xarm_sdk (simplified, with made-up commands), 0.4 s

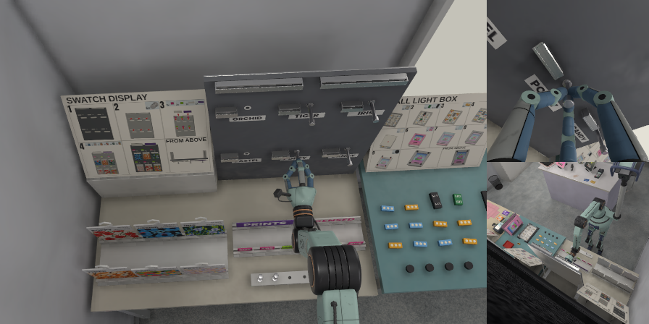R 741 -7 219, 100 -2 2, -3 -86 50, 3, tips 0 -9 144, 9 3 144, -8 6 145. Base. Camera 207 200 1425, 41 -2 -91, -5 -100 0
arm.set_servo_cartesian([741.3, -7.4, 219.4, 87.2, -59.8, 91.3])
arm.set_gripper_position(19)
arm.move_thumb(0.0, -9.4, 144.2)
arm.move_index(8.6, 3.5, 144.0)
arm.move_middle(-8.2, 6.0, 144.5)
base.move(0.0, 0.0, 0.0)

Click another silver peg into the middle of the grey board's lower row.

arm.set_servo_cartesian([740.3, -7.4, 219.4, 86.9, -59.8, 91.5])
arm.set_gripper_position(77)
arm.move_thumb(0.0, -16.4, 144.7)
arm.move_index(14.6, 7.0, 144.8)
arm.move_middle(-14.3, 9.5, 145.3)
base.move(-0.2, 0.0, 0.0)
